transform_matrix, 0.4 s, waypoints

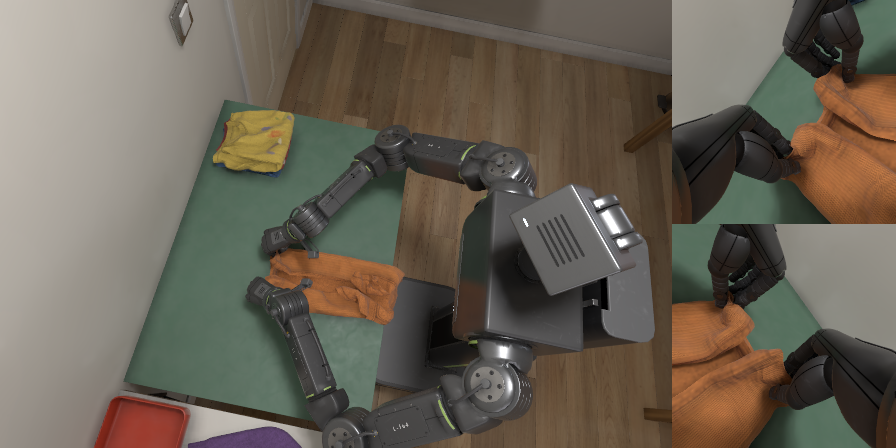R 558 -46 43, 4 2 -100, 91 41 4, 2, tips 11 28 105, 19 41 105, 1 42 107, -11 39 102, -24 40 92. L 559 67 43, 3 -1 -100, -91 41 -4, 1, tips 13 -28 105, 19 -42 106, 2 -41 107, -11 -39 102, -23 -40 91. Base. Camera 398 262 1155, 1 -36 -93, -98 -20 7
right matrix: -0.408 0.912 0.035 0.558 0.913 0.407 0.016 -0.046 0.000 0.039 -0.999 0.043; gripper: 0.002; thumb: 0.011 0.028 0.105; index: 0.019 0.041 0.105; middle: 0.001 0.042 0.107; ring: -0.011 0.039 0.102; little: -0.024 0.040 0.092
left matrix: -0.406 -0.913 0.033 0.559 -0.914 0.406 -0.014 0.067 0.000 -0.036 -0.999 0.043; gripper: 0.001; thumb: 0.013 -0.028 0.105; index: 0.019 -0.042 0.106; middle: 0.002 -0.041 0.107; ring: -0.011 -0.039 0.102; little: -0.023 -0.040 0.091
base: 0.000 0.000 0.000

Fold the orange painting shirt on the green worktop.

right matrix: -0.407 0.908 0.099 0.539 0.913 0.404 0.050 -0.048 0.005 0.111 -0.994 0.087; gripper: 0.000; thumb: 0.015 0.054 0.094; index: 0.016 0.027 0.099; middle: 0.004 0.032 0.102; ring: -0.011 0.038 0.102
left matrix: -0.405 -0.909 0.099 0.539 -0.914 0.403 -0.040 0.065 -0.003 -0.107 -0.994 0.087; gripper: 0.000; thumb: 0.015 -0.055 0.095; index: 0.016 -0.028 0.100; middle: 0.004 -0.032 0.102; ring: -0.011 -0.038 0.102
